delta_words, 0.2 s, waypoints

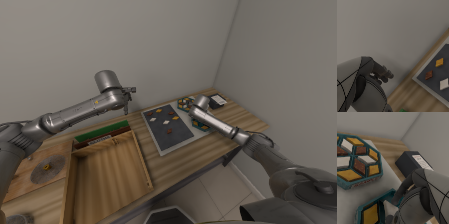R 240 609 604, 0 100 0, 58 0 82, 11, tips 16 31 123, 18 70 124, 7 47 74, -11 45 65. L -230 419 491, 0 100 0, 18 0 -98, 104, tips 9 10 133, 25 -112 135, 6 -113 135, -11 -113 131. Camera 658, 0 69 72, 100 0 0

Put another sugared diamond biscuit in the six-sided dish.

R down 8 close 11t500504499i500496499m500500500r500499501 L right 0 tipaway 0
